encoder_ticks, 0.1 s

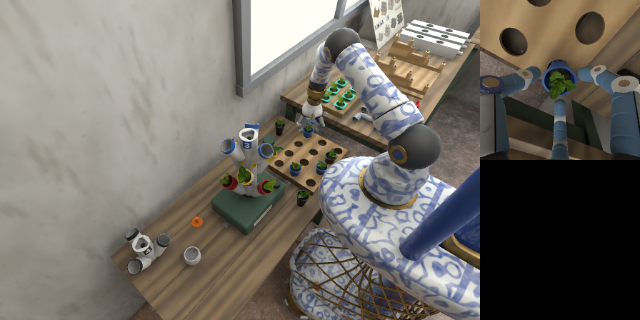R joints 22 65 -20 88 33 34 -64, 469 -296 80, -1 0 -100, 100 7 -1, 55, tips 0 -37 146, 30 17 146, -30 18 145. Torso joints 575. Base. Camera 72 613 980, 44 -47 -77, -75 -66 -3
2297,2789,1823,3045,2426,2429,1325,55,0,-37,146,30,17,146,-30,18,145,575,0,0,2048

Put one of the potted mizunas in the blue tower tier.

2304,2809,1832,3036,2430,2414,1322,60,0,-38,146,33,18,147,-33,19,146,575,0,0,2048
